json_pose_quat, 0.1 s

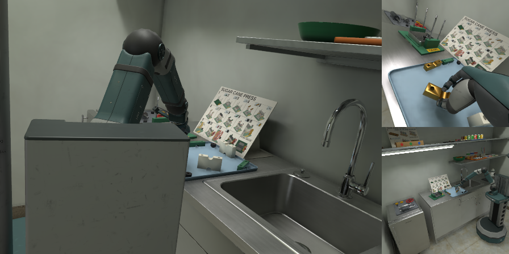R 562 -341 969, 19 14 -97, 58 -81 0, 7, tips 13 31 124, 19 61 125, 6 45 63. Base. Camera -584 63 1371, 90 -36 -25, -34 -93 12
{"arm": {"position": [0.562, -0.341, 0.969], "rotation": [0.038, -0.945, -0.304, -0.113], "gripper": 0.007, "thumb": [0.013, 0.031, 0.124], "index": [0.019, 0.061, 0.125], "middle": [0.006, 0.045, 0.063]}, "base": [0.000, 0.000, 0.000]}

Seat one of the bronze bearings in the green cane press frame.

{"arm": {"position": [0.583, -0.345, 0.955], "rotation": [0.038, -0.943, -0.307, -0.118], "gripper": 0.000, "thumb": [0.024, 0.057, 0.113], "index": [0.020, 0.037, 0.114]}}
